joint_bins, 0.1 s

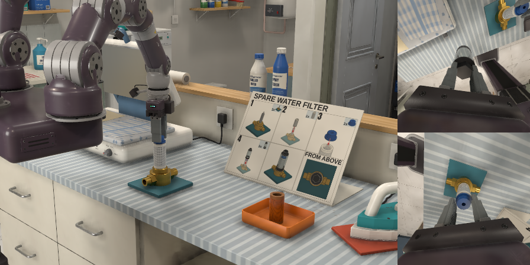R joints -32 47 30 61 0 42 89, 476 69 169, 0 0 -100, 84 54 0, 37. L joints 19 11 21 106 0 42 133, 394 305 335, 0 -1 -100, -46 -89 0, 32. Torso joints 919. Base. Camera -488 -1241 641, 63 73 -27, 76 -65 0

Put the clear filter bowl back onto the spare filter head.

128 128 128 128 128 128 85 102 128 128 128 128 128 128 128 0 128 128 128 128
